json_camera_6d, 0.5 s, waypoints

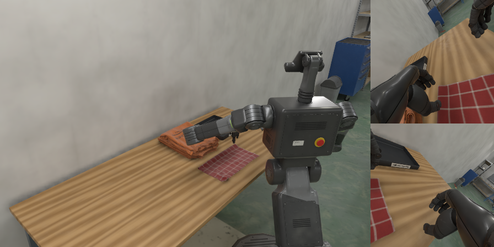R 537 116 1859, -6 78 62, 12 -61 78, 40, tips 15 20 125, 21 74 125, 4 74 125, -12 75 122, -28 77 109. L 326 100 1892, 7 81 58, -40 56 -73, 40, tips 15 -19 124, 21 -74 125, 4 -74 125, -12 -74 122, -28 -77 109. Base. Camera 992, 2 -90 -43
{"right": {"position": [0.537, 0.116, 1.859], "rotation": [-0.991, -0.120, 0.061, 0.123, -0.612, 0.781], "gripper": 0.040, "thumb": [0.015, 0.020, 0.125], "index": [0.021, 0.074, 0.125], "middle": [0.004, 0.074, 0.125], "ring": [-0.012, 0.075, 0.122], "little": [-0.028, 0.077, 0.109]}, "left": {"position": [0.326, 0.100, 1.892], "rotation": [0.914, 0.183, -0.362, -0.400, 0.558, -0.727], "gripper": 0.040, "thumb": [0.015, -0.019, 0.124], "index": [0.021, -0.074, 0.125], "middle": [0.004, -0.074, 0.125], "ring": [-0.012, -0.074, 0.122], "little": [-0.028, -0.077, 0.109]}, "base": [0.000, 0.000, 0.000]}

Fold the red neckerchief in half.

{"right": {"position": [0.464, 0.134, 1.842], "rotation": [-0.933, -0.249, 0.259, 0.347, -0.443, 0.826], "gripper": 0.040, "thumb": [0.015, 0.020, 0.125], "index": [0.021, 0.075, 0.125], "middle": [0.004, 0.074, 0.125], "ring": [-0.012, 0.074, 0.122], "little": [-0.028, 0.077, 0.109]}, "left": {"position": [0.334, 0.095, 1.926], "rotation": [0.632, 0.259, -0.730, -0.771, 0.311, -0.557], "gripper": 0.040, "thumb": [0.015, -0.019, 0.124], "index": [0.021, -0.073, 0.125], "middle": [0.004, -0.075, 0.125], "ring": [-0.012, -0.074, 0.122], "little": [-0.028, -0.077, 0.109]}, "base": [0.000, 0.000, 0.000]}
